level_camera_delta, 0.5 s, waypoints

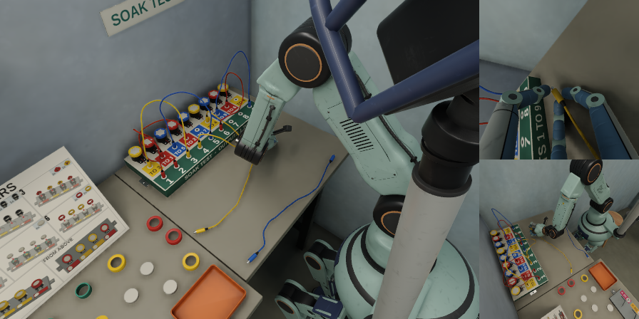R 72 758 775, 22 54 81, -15 84 -52, 18, tips 0 -24 147, 12 7 147, -12 7 147. Base. Camera 781, -2 76 65, 100 3 0

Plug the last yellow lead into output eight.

R500500500500500500492t500511500i500500500m500500500 B500500500
